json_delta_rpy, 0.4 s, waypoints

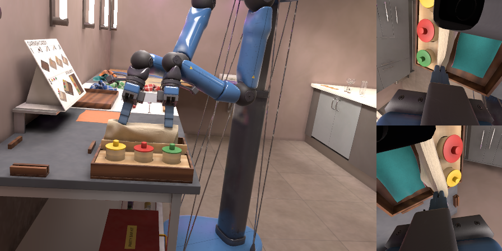R 565 212 993, 34 31 -89, 31 85 42, 2. L 419 264 992, 14 39 -91, -31 -85 -42, 2. Base. Camera 859 1256 1286, -45 -86 -26, -89 44 10

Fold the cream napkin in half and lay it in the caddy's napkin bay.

{"right": {"position": {"x": -3.4, "y": -9.8, "z": -14.3}, "rotation": {"roll": -0.7, "pitch": 0.2, "yaw": 0.0}, "grip": 0.03}, "left": {"position": {"x": -3.8, "y": -9.8, "z": -14.6}, "rotation": {"roll": -0.7, "pitch": 0.2, "yaw": 0.0}, "grip": 0.03}}
